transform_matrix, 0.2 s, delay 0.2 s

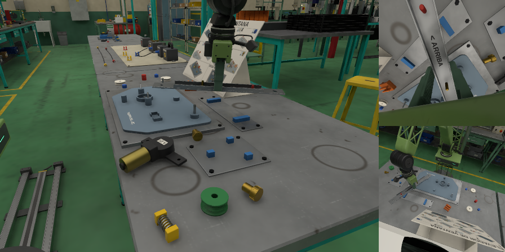R 817 -96 94, -1 8 -100, -43 -90 -6, 35. Base. Camera 483 -725 301, 33 85 -42, 93 -37 -1
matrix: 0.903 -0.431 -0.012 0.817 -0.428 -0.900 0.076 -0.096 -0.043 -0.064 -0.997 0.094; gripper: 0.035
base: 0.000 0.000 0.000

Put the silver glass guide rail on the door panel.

matrix: 1.000 -0.017 -0.012 0.784 -0.016 -0.997 0.081 -0.062 -0.013 -0.080 -0.997 0.094; gripper: 0.026
